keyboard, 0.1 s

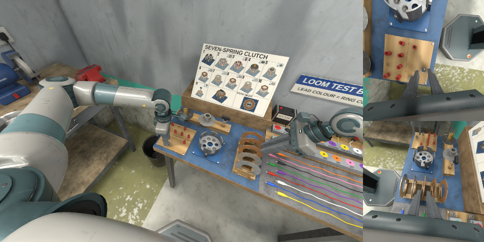R 347 515 318, -45 87 21, 43 0 90, 18. L -75 597 414, 0 100 0, -13 0 -99, 29. Base. Camera 632, 0 74 68, 100 0 0

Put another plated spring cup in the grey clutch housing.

L> f4
